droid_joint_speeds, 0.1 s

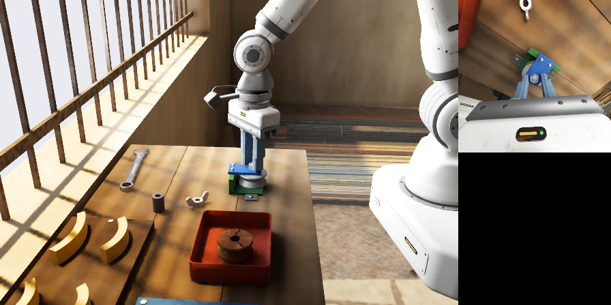R joints 12 13 130 0 37 -39, 430 -75 57, 0 0 -100, 46 -89 0, 26. Torso joints 341. Camera 551 766 456, -8 -91 -41, -100 9 -1

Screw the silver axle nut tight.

[0.02, 0.00, 0.00, 0.05, -0.01, -2.29, 0.76, 0.000]
